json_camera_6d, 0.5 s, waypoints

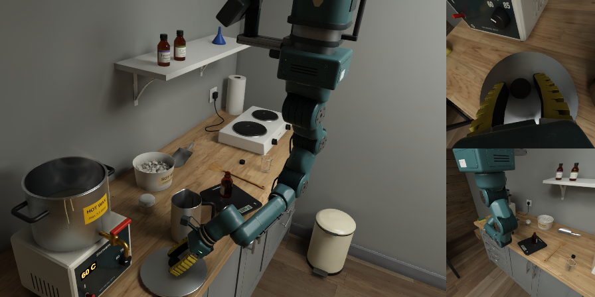R -157 355 1130, -75 63 19, -18 -47 86, 51. Base. Camera 890, 8 -88 -47
{"arm": {"position": [-0.157, 0.355, 1.130], "rotation": [-0.637, -0.614, -0.467, -0.176, -0.473, 0.863], "gripper": 0.051}, "base": [0.000, 0.000, 0.000]}

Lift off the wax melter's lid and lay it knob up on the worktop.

{"arm": {"position": [-0.151, 0.343, 1.124], "rotation": [-0.637, -0.614, -0.467, -0.175, -0.474, 0.863], "gripper": 0.060}, "base": [0.000, 0.000, 0.000]}
